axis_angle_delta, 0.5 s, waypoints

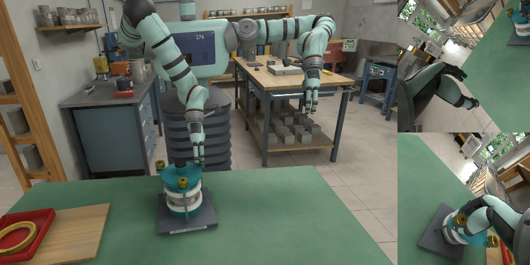R 432 -45 174, 0 0 -100, 98 -21 0, 23, tips 13 22 104, 20 57 105, 5 58 105. L 422 312 302, 0 0 -100, -94 33 0, 56, tips 13 -5 105, 21 -73 106, 6 -73 105. Base. Camera 1098 -128 574, -90 11 -42, 16 99 -7

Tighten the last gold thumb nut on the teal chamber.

right rotation: -0.02 0.00 1.00 19.9; gripper: 2.6; thumb: 0.0 -0.1 0.0; index: 0.0 0.3 0.0; middle: 0.0 0.2 0.0
left position: 0.0 0.0 -0.1; rotation: 0.07 -0.34 -0.94 0.5; gripper: 5.6; thumb: 0.0 0.0 0.0; index: 0.0 0.0 0.0; middle: 0.0 0.0 0.0
base: 0.0 0.0 0.0
